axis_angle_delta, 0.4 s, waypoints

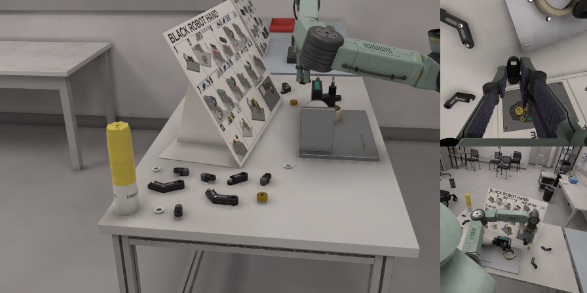R 671 -110 119, 0 0 -100, 0 100 0, 17. Base. Camera 102 1392 609, 47 -77 -43, -86 -51 -2

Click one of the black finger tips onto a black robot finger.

position: -0.6 -9.1 -5.0; rotation: -0.01 -0.01 -1.00 31.5; gripper: 0.0
